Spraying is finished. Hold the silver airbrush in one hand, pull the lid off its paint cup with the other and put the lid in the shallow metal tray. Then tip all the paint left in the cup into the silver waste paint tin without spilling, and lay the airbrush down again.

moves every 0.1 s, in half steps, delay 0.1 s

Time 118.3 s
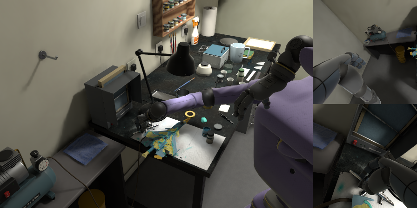C536 R478723502487599493449499586004t517532605i526551606m507551606e564687519 L568620400501600499592500540083t517511604i526408607m507408607e621591342

R501498498
R502494501 Lt500488501i500512500m500512500
R499490504 Lt500488500i500511500m500511500
R498480506 Lt500488500i500512500m500512500
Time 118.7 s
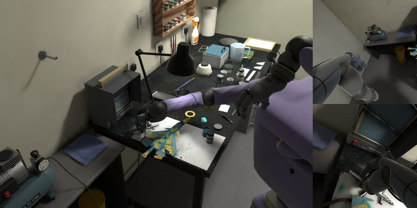C536 R477723502488599493449500586004t517532605i526551606m507551606e564687520 L568620400501600499592499540061t517498606i526422607m507422607e621591342

R497472508 Lt500487500i500512500m500512500
R498464503502498501500 L504498495501500498500t500489500i500511500m500511500
R495458496502496504500 L502500491505498496500t500491499i500506499m500503499
R492452487501494508500 L497502483510498493500t500499500i500504500m500504500
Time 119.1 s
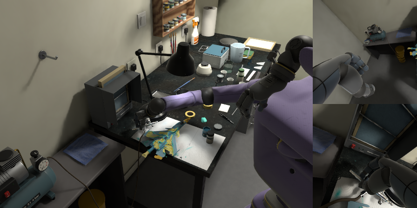C536 R476716503486599493448499585004t517532605i526551606m507551606e563685520 L568620400502600501592498540034t517484606i526435607m507435607e621592341

R491448476502490511500 L495504476513498490500t500498500
R489446462504486515500 L491506468518496486500t501489498i500511498m500506499
R486446452505482521500 L490508463523494482500t500499500i500501500m500501500
R486448442505480524500 L487510458525492479500t501489498i500508498m500504499
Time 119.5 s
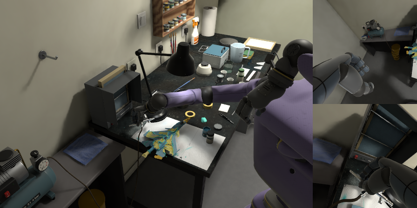C536 R472705495476597493440491579004t517532605i526551606m507551606e561684519 L566622394513598514589482541022t517478605i526440606m507440606e619596334

R486448438505478524500 L486510455527492477500t499505501i500497501m500497501
R490448436505476524500 L486512455529494477500
R495450436504474525500e493496492 L485512456529494477500
R498450436504474525500e494496495 L487514458529492477500
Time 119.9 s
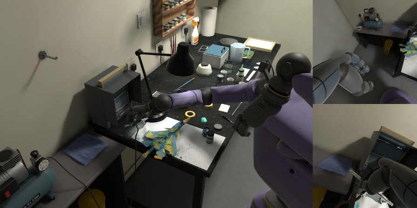C536 R469695481460591491430476567004t517532605i526551606m507551606e560683517 L562625385528589536582458540028t517481606i526437607m507437607e616605325

R502450437505474524500 L487514460529492477500t500501500
R506452432505474524500 L485514459531492478500
R509454434503472522500 L486514462531494478500
R513454435502472521500 L487514463529494477500
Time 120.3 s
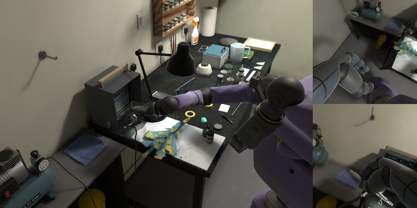C536 R469685467447583484423461551004t517532605i526551606m507551606e559684516 L559628377539572557571437532030t517482605i526437607m507437607e614614317

R516456435502472521500 L488514466528494479500
R520456433503472522500 L488516466530492480500
R524458431502470521500e495498494 L487516468531492478500
R527458430502470521500e495496494 L487516468529494477500
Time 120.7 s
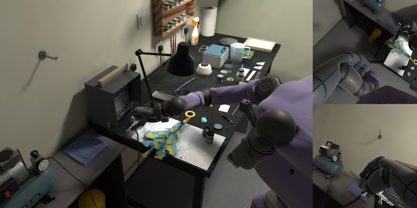C536 R472676452439575473421448533004t517532605i526551606m507551606e558684515 L556631370546550573557420519030t517482605i526437607m507437607e612623313

R530458433502470521500 L489516472529494477500
R536460432500468520500 L489516472531494478500
R538460431500468520500 L487516473530494480500
R541460431500468520500 L488516476530494480500
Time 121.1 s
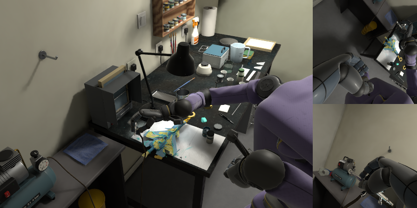C536 R479668436437565459425436514004t517532605i526551606m507551606e558684513 L552634365549524584542409501030t517482605i526437607m507437607e610632311

R545462429499468519500 L489518477531494478500
R549464427499468519500e490502483 L488518479531494478500
R551464428497468520500e490500483 L487516480530494480500
R555464429497468520500e491502478 L490516483528494479500
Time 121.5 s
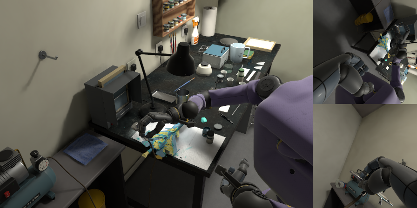C536 R489660420440556443434425498004t517532605i526551606m507551606e556685510 L549638360546496589527406481030t517482605i526437607m507437607e608641310

R558466428496468519500e491506476 L492516484529494477500
R561468428496466519500 L489518484531494478500
R564470428496466519500 L488518486530494480500
R568468428496468519500 L491516488530496480500
